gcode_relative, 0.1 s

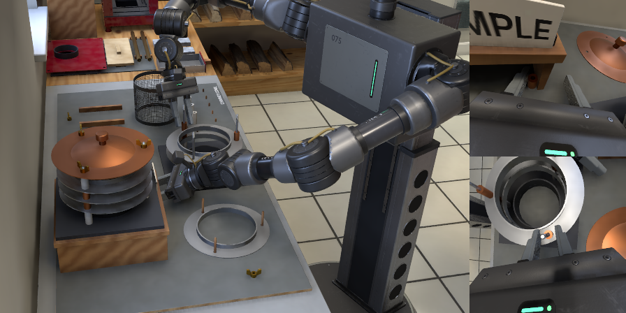R 410 -359 116, 8 50 -87, 99 -15 0, 28. L 610 -219 26, 66 -60 -45, -67 -74 1, 65. Base. Camera 1291 1017 1019, -52 -67 -53, -80 60 3

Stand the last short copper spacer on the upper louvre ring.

T2 G91 G1 X-4.5 Y2.9 Z0.0 A0.6 B1.3 C0.1 S65.0
